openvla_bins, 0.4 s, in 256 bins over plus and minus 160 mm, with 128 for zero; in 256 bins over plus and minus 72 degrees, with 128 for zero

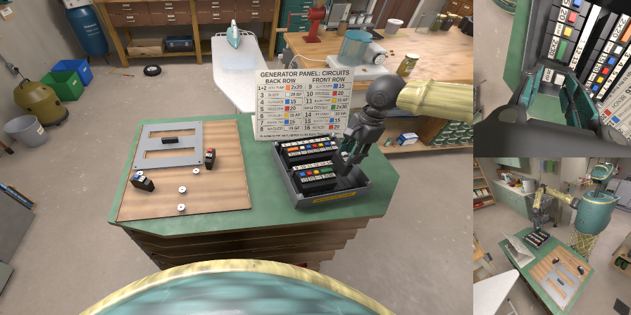R 375 -10 718, 0 66 75, -21 -73 65, 41. Base. Head -1 48. Camera 1567, 0 -67 -74

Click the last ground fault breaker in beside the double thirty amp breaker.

128 155 156 128 128 129 70 128 128 128 128 128
